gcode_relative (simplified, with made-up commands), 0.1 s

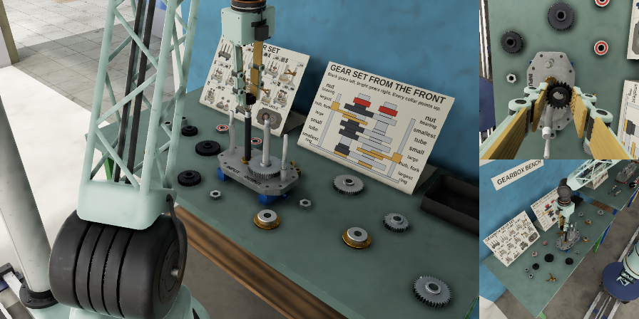R 680 368 273, 2 1 -100, 99 -10 2, 39. Camera -160 -394 798, 61 57 -55, 69 -73 0

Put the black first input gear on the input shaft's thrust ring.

G91 G1 X-5.7 Y-5.2 Z-1.8 A0.0 B0.0 C1.6 S29.6
